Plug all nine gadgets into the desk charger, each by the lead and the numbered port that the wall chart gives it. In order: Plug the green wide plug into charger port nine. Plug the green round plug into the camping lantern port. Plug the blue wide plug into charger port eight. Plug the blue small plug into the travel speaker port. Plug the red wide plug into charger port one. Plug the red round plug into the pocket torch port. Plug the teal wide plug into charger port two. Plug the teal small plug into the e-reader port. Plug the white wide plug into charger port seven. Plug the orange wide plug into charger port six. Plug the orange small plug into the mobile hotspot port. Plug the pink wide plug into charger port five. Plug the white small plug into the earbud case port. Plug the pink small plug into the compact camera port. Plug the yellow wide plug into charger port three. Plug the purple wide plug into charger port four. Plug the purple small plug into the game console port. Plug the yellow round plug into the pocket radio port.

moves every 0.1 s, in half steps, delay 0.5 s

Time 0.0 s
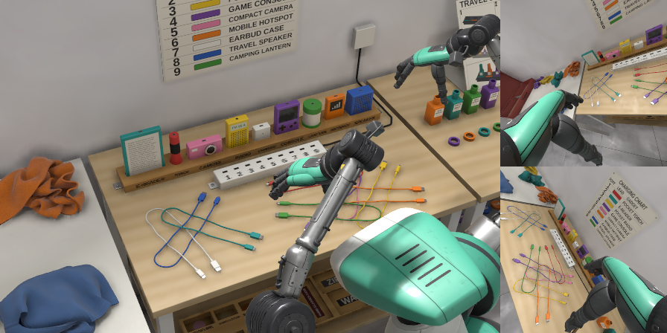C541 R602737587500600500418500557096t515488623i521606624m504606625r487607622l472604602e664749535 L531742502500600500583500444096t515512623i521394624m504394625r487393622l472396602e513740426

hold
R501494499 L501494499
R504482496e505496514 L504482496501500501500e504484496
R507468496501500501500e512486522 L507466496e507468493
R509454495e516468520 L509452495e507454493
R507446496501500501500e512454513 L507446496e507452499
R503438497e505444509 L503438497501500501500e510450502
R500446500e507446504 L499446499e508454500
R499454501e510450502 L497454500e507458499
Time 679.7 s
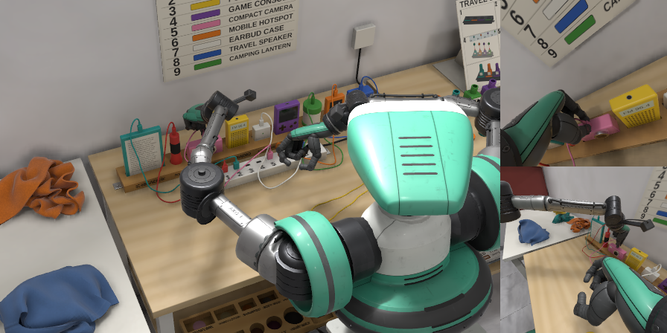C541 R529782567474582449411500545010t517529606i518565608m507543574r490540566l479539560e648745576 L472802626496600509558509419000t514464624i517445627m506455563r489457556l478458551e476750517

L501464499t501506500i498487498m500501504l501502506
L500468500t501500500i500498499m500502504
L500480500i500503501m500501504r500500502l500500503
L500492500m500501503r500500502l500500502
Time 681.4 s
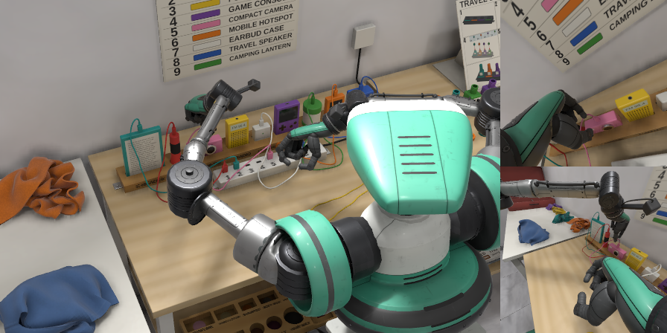C541 R529782567474582449411500545010t517529606i518565608m507543574r490540566l479539560e648745576 L474788618496600509558509419012t515472625i515434625m507456574r490459566l479461559e468744509

L505490429493512498500
L505496452494508497500
L502496476
hold
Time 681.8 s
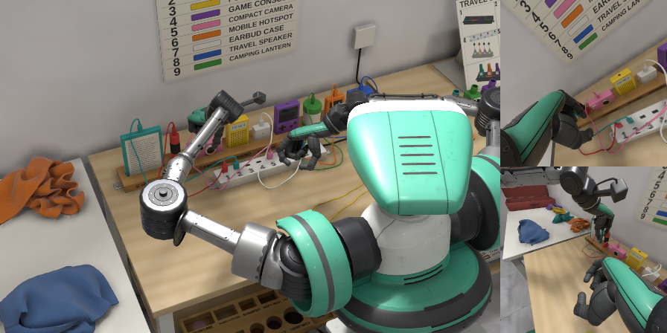C541 R529783567474582449411500545010t517529606i518565608m507543574r490540566l479539560e648745576 L478782595498600505549505413012t515472625i515434625m507456574r490459566l479461559e457740491

L500500500497502500500
L501500501
hold
hold
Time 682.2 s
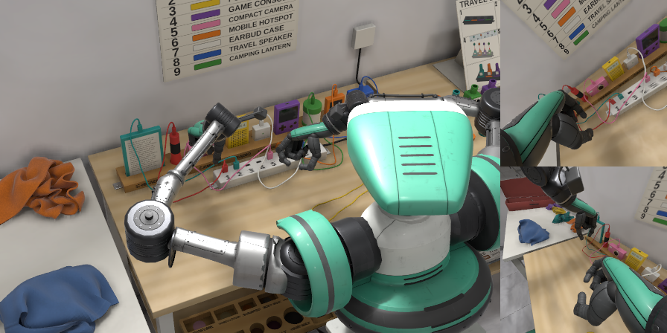C541 R529782567474582449411500545010t517529606i518565608m507543574r490540566l479539560e648745576 L479780579499600501541501409012t515472625i515434625m507456574r490459566l479461559e453740478

hold
B499497500
B494489500
B488478501
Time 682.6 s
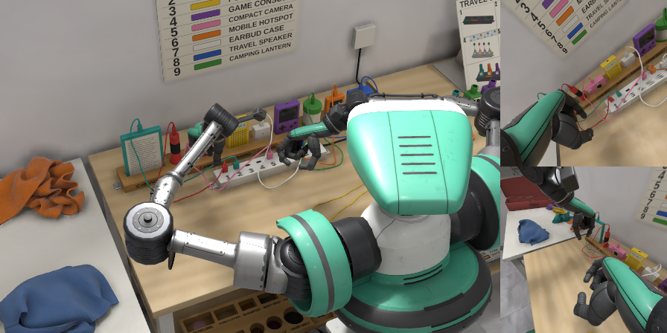C541 R529782567474582449411500545010t517529606i518565608m507543574r490540566l479539560e648745576 L479780578500600500540500408012t515472625i515434625m507456574r490459566l479461559e453740477

B483467501
B480460501
B478457501
B478458501
R496500498 B480463501
